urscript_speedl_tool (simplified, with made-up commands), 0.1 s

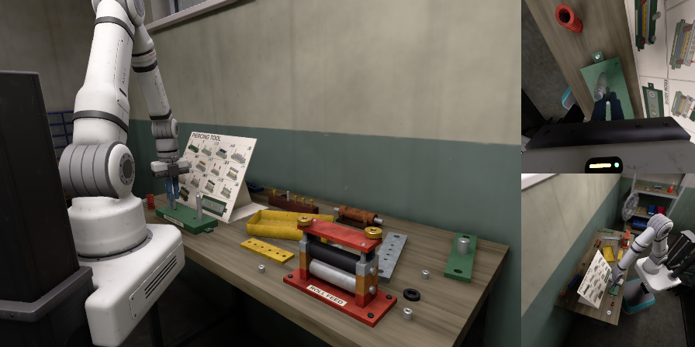R -308 328 1028, 0 100 -1, 85 0 52, 8. Base. Camera 402, -1 25 97, 100 5 0

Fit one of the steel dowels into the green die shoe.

speedl(in_tool([0.000, -0.007, 0.032, 0.00, 0.00, 0.00]), a=5)
rq_move(255)
set_base([0.000, 0.000, 0.00])
